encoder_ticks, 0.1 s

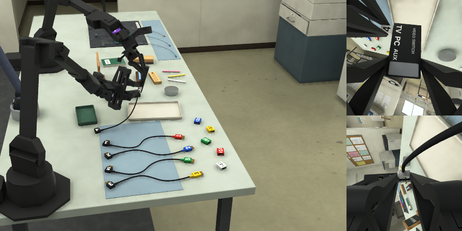R joints 54 15 120 -148 27 70, 410 -72 112, 72 58 -37, -33 -19 -93, 18. L joints 56 30 69 -17 44 58, 446 -19 155, 51 -39 -77, 20 92 -33, 51. Camera 245 -1494 827, 18 85 -50, 98 -20 2
2662,2220,3419,367,2352,2841,18,2680,2388,2834,1855,2548,2703,51

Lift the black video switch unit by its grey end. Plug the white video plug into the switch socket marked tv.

2662,2221,3420,361,2352,2846,8,2681,2388,2835,1853,2549,2703,41
